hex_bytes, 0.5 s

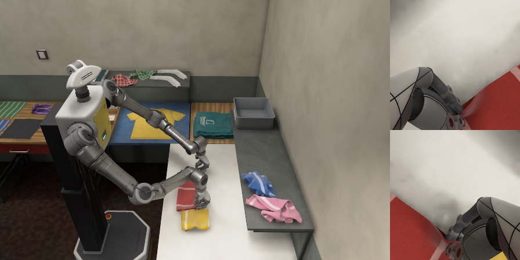R 11 1439 1164, -53 85 0, 85 53 -1, 1, tips 17 43 133, 27 60 136, 7 61 135, -11 62 132. L 16 1444 1442, -53 85 0, -85 -53 0, 4, tips 17 -42 134, 24 -59 136, 6 -64 135, -11 -62 132. Base. Camera 1485, 0 61 80, 100 0 0

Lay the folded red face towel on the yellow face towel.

7FF84278F800800800B8A8017AE8037DE8357EC7FC83E7F57FF8387F48037C9796800800800BA58038508078007B07F07FB7E08028007C57F7800800800
